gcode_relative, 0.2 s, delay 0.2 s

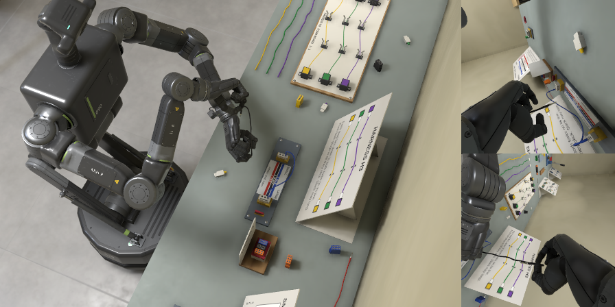R 511 81 371, 75 -13 -64, 17 99 0, 0, tips 17 38 106, 19 51 108, 7 44 68, -10 41 61, -21 40 55. L 544 80 131, 90 0 -44, 1 100 0, 11, tips 17 -29 107, 18 -66 108, 7 -44 74, -10 -40 66, -22 -39 60. Base. Camera 862 -722 1724, -21 43 -88, 92 39 -4

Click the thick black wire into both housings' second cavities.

T2 G91 G1 X0.0 Y0.0 Z0.0 A0.0 B0.0 C0.0 S2.0
T2 M100 (index) 1.2 4.8 0.1
